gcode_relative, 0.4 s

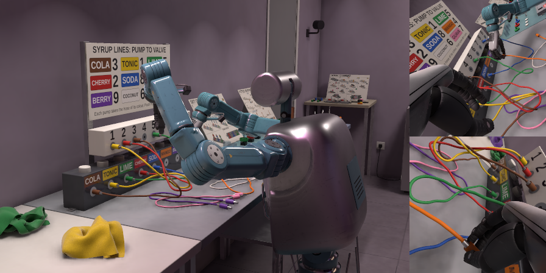R 545 -36 116, 10 -12 -99, 40 92 -7, 10, tips 15 34 124, 23 59 125, 6 59 125. L 424 368 288, 9 -17 -98, -58 79 -19, 24, tips 15 -27 124, 24 -66 125, 6 -67 125. Base. Camera -333 1586 520, 44 -88 -18, -90 -45 0

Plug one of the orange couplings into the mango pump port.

T1 G91 G1 X20.8 Y-11.7 Z-10.7 A-2.2 B-0.2 C11.2 S0.2
T2 G91 G1 X0.0 Y0.0 Z0.0 A0.0 B0.0 C0.0 S24.6
